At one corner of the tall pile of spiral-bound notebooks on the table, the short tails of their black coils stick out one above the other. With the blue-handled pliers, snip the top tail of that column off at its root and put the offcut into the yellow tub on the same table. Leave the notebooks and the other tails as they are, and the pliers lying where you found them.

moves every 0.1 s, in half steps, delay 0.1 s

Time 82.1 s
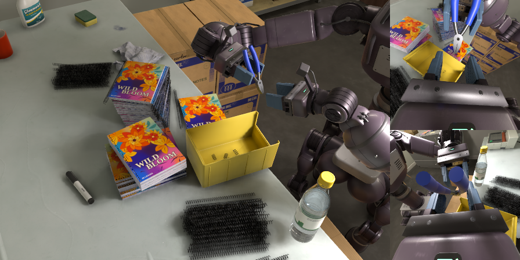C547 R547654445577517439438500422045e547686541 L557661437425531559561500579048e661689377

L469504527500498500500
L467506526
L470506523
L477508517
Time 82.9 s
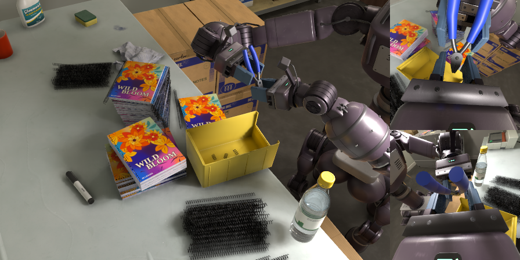C547 R547654445577517439438500422045e547686541 L547663445424531558561500580036e653687385

hold
L500500500500500500464
hold
hold
hold
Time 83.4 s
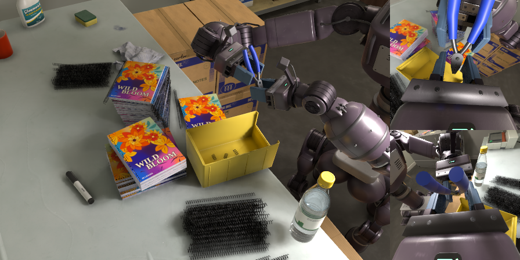C547 R547654445577517439438500422045e547686541 L547663446424531558560500580023e653688385

hold
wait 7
L502498500
hold
hold
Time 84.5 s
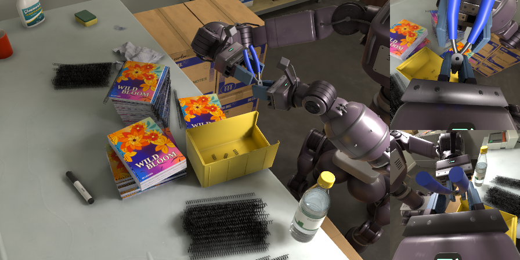C547 R547653445577517439438500421045e547686541 L547663446424531558561499580018e653688385

hold
R498500500500500500527
hold
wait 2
R500500500
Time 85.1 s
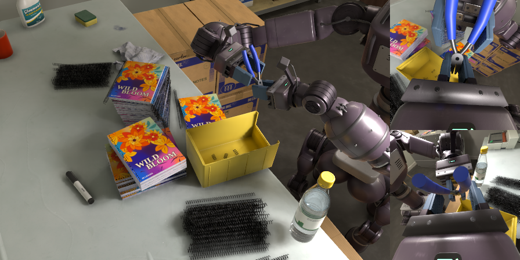C547 R547653445578517439438500421062e547686541 L547663446424531558561500580018e653687385

hold
hold
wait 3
R500498500502500502500
R500496500503500505500
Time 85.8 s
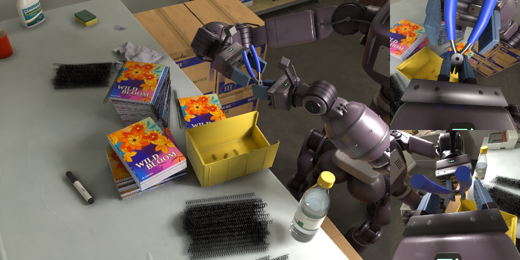C547 R547653445577517439438500421072e547686541 L547663446424531558560500580018e653687385

R498492502508500510500
R498490502514500515500
R497486503517498521500
R497482503520498524500
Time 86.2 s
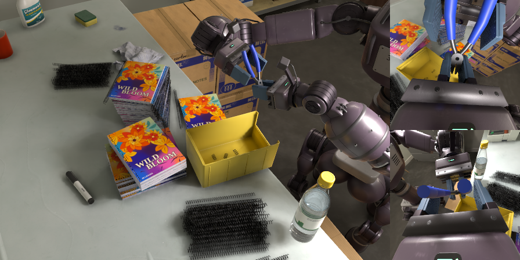C547 R547652445575528441438500421072e546681541 L547663446424531558560500580018e653687385

R495480505523498528500
R495482505525498527500
R495484505523498528500e486438493
R497488503523498530500 L500500500
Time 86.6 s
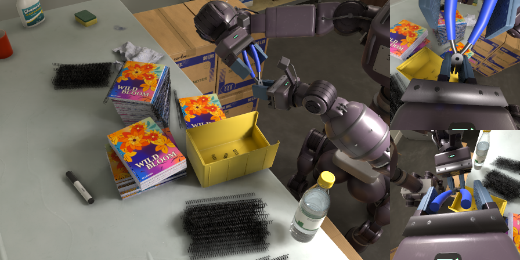C547 R546648446569551448439501420072e542670540 L547663446424531558560500580018e653687385

R497492503523500530500
R498496502523500530500
R500498502523500528500
R500500500523500528500
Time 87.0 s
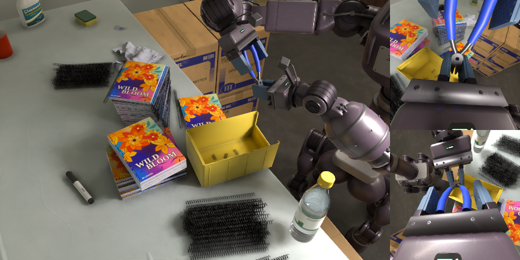C547 R545647447556572458440501420072e540659538 L547663446424531558560500580018e653688385

R500500500523500528500
R498498500520500524500
R498498500515500519500e497474488
R500500500509498514500
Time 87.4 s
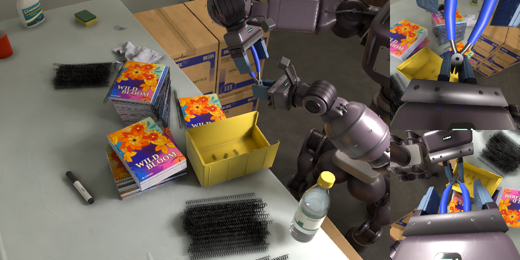C547 R545647446541586470439501420072e539653534 L547663446424531558560500580018e653688385

R500500502506500509500e500480502
hold
R500500502500500500500
hold
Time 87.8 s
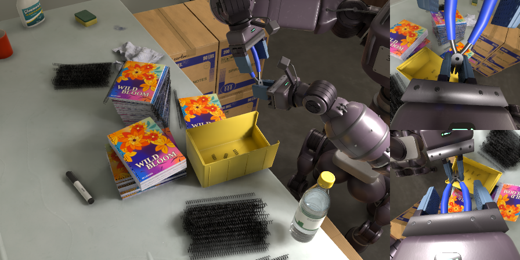C547 R545646447536589473439501420072e539649533 L547663446424531558560500580018e653688385

R500502498
hold
hold
R502498500
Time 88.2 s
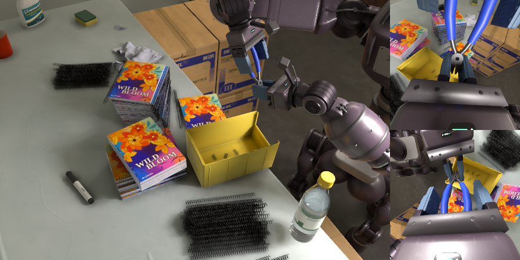C547 R545647447537589473440501420072e539650533 L547663446424531558560500580018e653688385

hold
hold
hold
R502504500500500500492
R503510497
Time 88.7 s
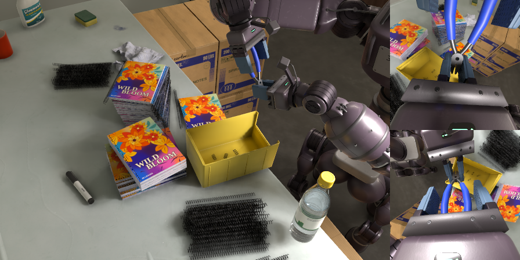C547 R545647446537589473440501420072e539649533 L547663446424531558560500580018e653688385

R505514495
R507516494
R507516496
R507518496
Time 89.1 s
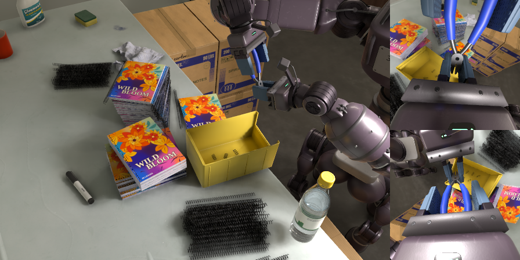C547 R546649446537589472439500420064e539650534 L548664445424531558561500580018e653688384

R507518496
R507516494
R507514496
hold
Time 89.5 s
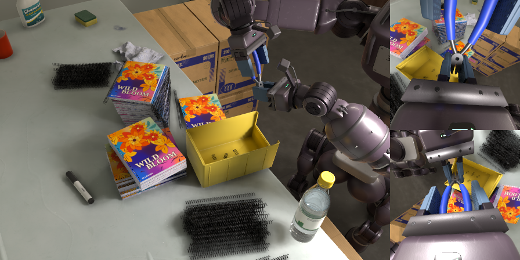C547 R546649446536589472439500421064e539651534 L548664445425531558561500580018e654688384

hold
R504506499
R502500500
R500496502
R500498502502498500460
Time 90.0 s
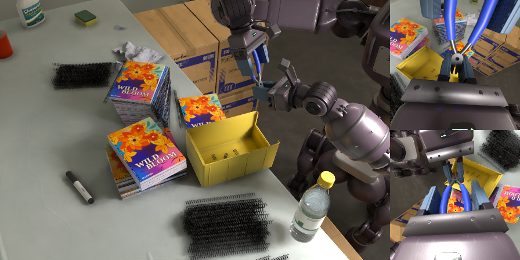C547 R546649446536589472439500420064e539650533 L548664445425531558561500580018e653688384

R500502502502500500460
R502504500500500500460
hold
R502504500500500500460
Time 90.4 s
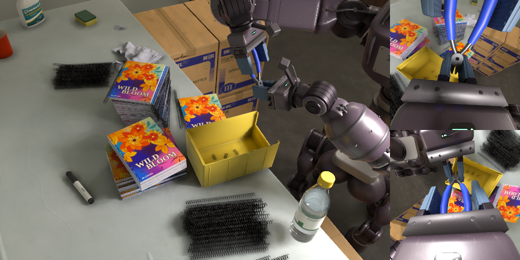C547 R546648446536589473439500420061e539650533 L547663446424531558561500580018e653688385

R502506500502498498460 L498494500
R502506500502498498490
R502506500502500500490
R504506499502500500490
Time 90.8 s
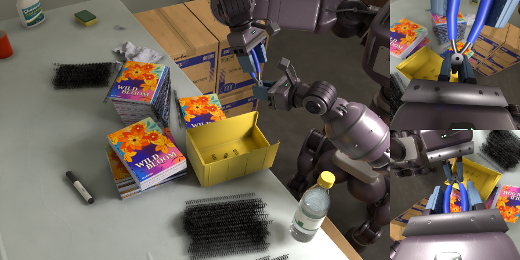C547 R546648446537589472440500420047e539650533 L547664446424531557560499580018e653688385

hold
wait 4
L498494500500500500518
hold
hold
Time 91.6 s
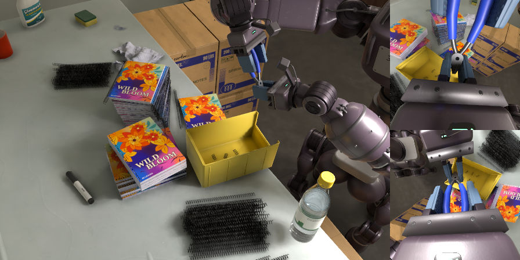C547 R546648446536589472439500420047e539650533 L547664446425531558561499580018e653688385

hold
hold
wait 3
L502500500
L505498497
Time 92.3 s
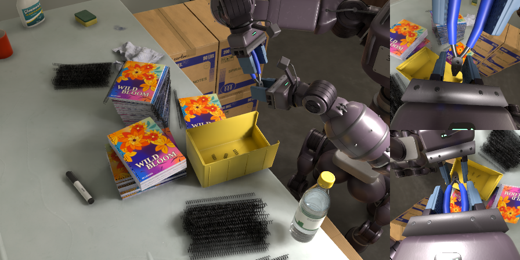C547 R546648446537589473440501420047e539650533 L547663446425531558561499580036e653688385

R495498503 L510496492
R486498511 L515494486
R471498519502504500500 L521492483
R455500526504508501500 L525488482
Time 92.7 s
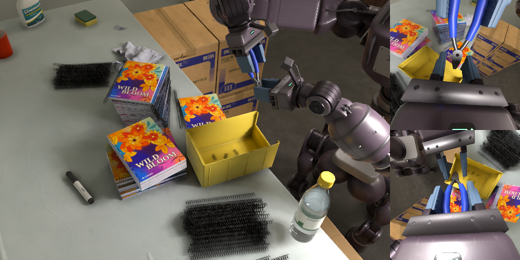C547 R544648447537589473440501420047e539650534 L550662444424531558561499580036e654688383

R439504528507514503500 L525484484
R426512529509522504500 L522480487
R420518526511528506500 L515474495
R417522525516534507500 L510468500
